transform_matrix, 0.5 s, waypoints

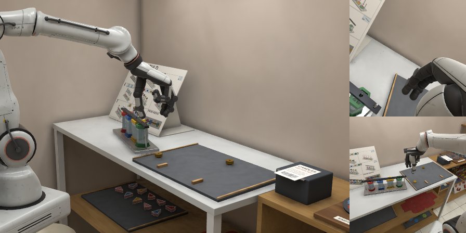R 498 -221 964, 1 0 -100, 85 -52 1, 63, tips 21 26 177, 34 109 178, 9 110 178, -14 57 94, -30 55 85. Base. Camera -880 -1124 1350, 84 49 -24, 51 -86 0
matrix: 0.524 0.852 0.013 0.498 0.852 -0.524 0.001 -0.221 0.007 0.011 -1.000 0.964; gripper: 0.063; thumb: 0.021 0.026 0.177; index: 0.034 0.109 0.178; middle: 0.009 0.110 0.178; ring: -0.014 0.057 0.094; little: -0.030 0.055 0.085
base: 0.000 0.000 0.000

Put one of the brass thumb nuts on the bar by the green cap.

matrix: 0.523 0.852 0.008 0.472 0.852 -0.523 -0.010 -0.258 -0.004 0.012 -1.000 0.886; gripper: 0.051; thumb: 0.021 0.032 0.176; index: 0.034 0.102 0.177; middle: 0.009 0.101 0.177; ring: -0.014 0.058 0.093; little: -0.030 0.055 0.084
base: 0.000 -0.001 0.000
